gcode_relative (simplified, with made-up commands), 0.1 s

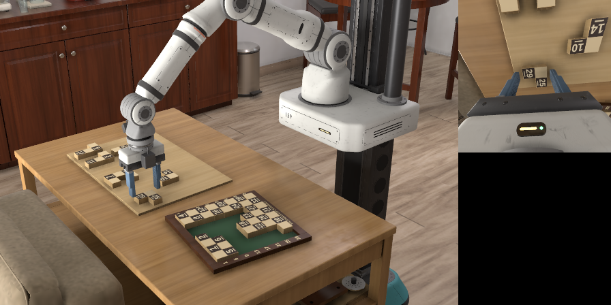R 701 -21 44, 0 0 -100, -100 2 0, 64. Base. Camera 1389 1277 835, -54 -72 -43, -80 60 -2

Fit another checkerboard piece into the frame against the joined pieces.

G91 G1 X-0.4 Y-0.2 Z-3.5
